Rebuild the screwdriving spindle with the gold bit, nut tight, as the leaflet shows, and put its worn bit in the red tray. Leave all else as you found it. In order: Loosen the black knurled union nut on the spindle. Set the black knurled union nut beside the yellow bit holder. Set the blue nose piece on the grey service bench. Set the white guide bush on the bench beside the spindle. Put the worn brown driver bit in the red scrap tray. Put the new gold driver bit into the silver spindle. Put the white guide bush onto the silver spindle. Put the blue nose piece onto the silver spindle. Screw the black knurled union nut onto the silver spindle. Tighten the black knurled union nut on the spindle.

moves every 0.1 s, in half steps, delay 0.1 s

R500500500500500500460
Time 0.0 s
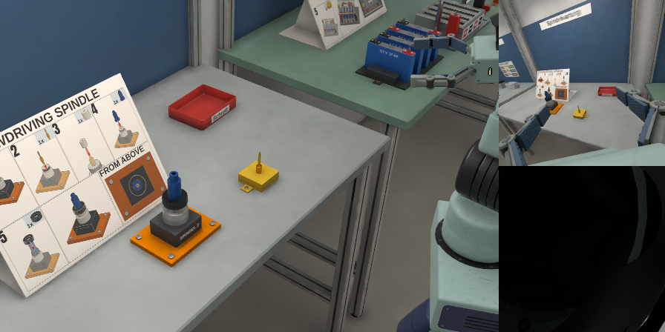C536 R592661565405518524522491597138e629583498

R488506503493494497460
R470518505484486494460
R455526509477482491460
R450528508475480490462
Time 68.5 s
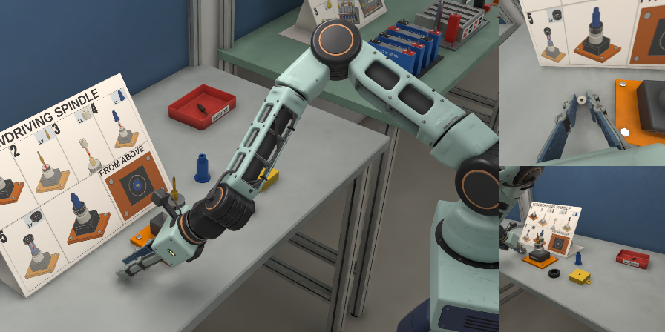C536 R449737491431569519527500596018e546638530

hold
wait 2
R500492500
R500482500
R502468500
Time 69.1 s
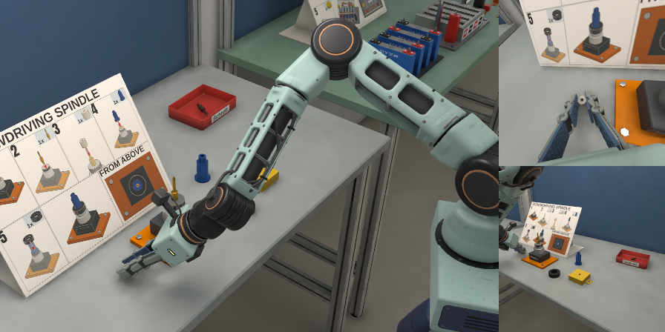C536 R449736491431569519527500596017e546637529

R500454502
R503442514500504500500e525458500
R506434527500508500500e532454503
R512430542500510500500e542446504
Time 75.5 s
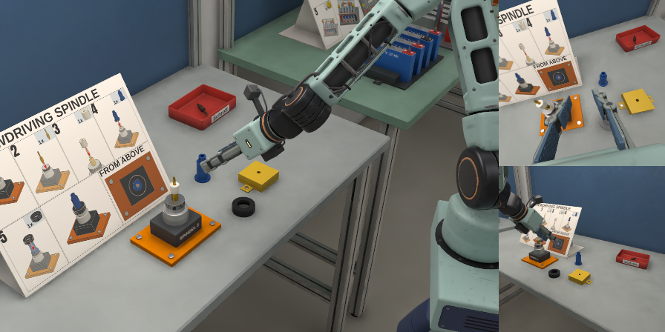C536 R493707543444570545563500578050e595603536

R500552586502516500500e486550544
R495552581500516500500e483552541
R491546564500514500500e479546534
R489536542502510500500
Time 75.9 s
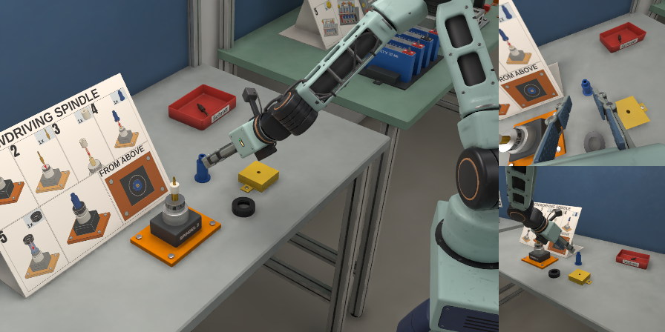C536 R492718560450570551571500570050e591614545

R492518518
R497506505
hold
hold
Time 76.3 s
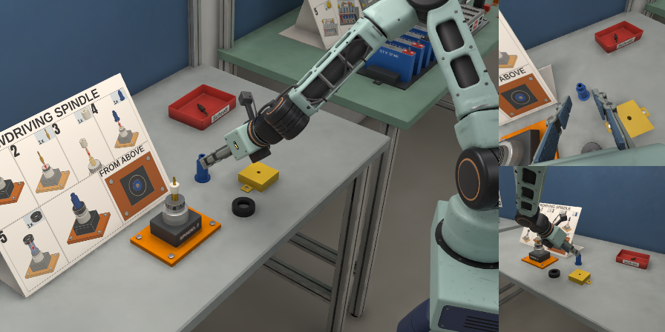C536 R491721562451570553573500568050e589617546

R492514508500500500497
R481530517500500500497
R475544524
R475546526
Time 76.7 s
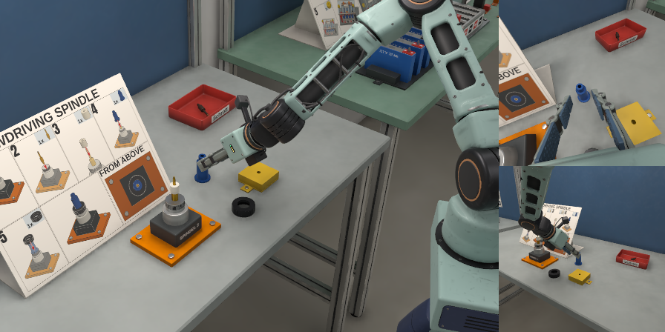C536 R488727566451570553573499568047e586622548

R475542524e480548521
R479536524
R485524516
R490514509
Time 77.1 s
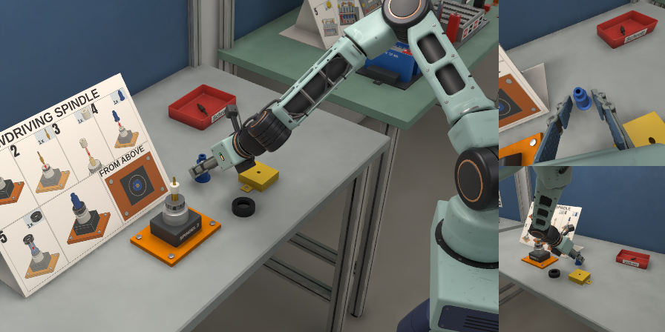C536 R483734571451570552573500568047e582630552

R495506505
hold
hold
R502500500500500500460
R500500500500500500460
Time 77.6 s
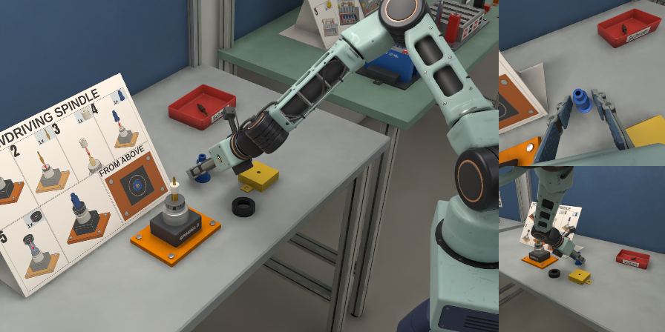C536 R482735571451570553573500568047e582631552

R500500500500500500460
R500500500500500500462
hold
hold
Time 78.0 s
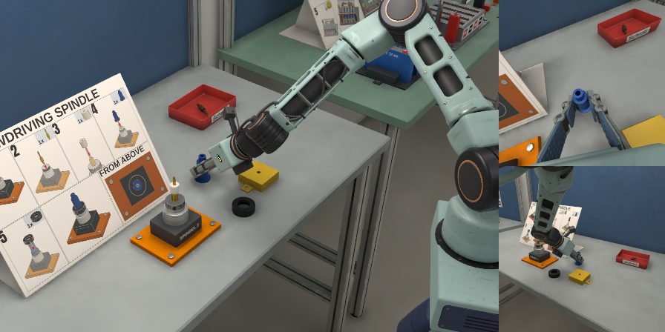C536 R482735571451570553573500568026e582631552

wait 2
R500492500
R500482500
R500466500
R500454498
